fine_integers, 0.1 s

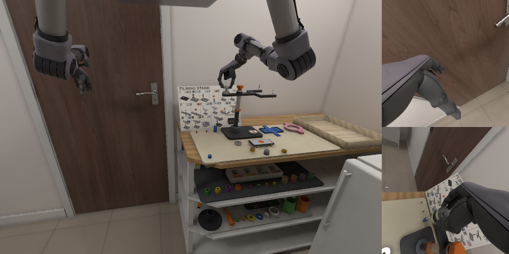R 449 -335 308, 0 0 -100, 71 71 0, 32, tips 16 21 124, 22 68 125, 5 69 125, -12 43 56, -28 40 51. L 592 424 272, 0 0 -100, -100 0 0, 96, tips 15 12 123, 26 -105 124, 5 -106 125, -16 -106 122, -40 -102 103. Base. Camera -480 37 471, 91 -17 -38, -19 -98 1
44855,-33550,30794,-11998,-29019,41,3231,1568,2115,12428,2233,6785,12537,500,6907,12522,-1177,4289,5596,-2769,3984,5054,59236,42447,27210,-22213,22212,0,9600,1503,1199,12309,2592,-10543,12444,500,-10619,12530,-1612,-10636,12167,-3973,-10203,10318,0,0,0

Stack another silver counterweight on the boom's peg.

44860,-33543,29346,-12000,-29033,53,1775,1739,4209,11924,2135,5701,12246,500,5936,12205,-1169,4298,5599,-2747,3991,5047,59238,42451,27215,-22214,22215,-7,9600,1500,1196,12309,2592,-10541,12444,500,-10617,12531,-1612,-10635,12167,-3972,-10202,10319,-8,-3,3
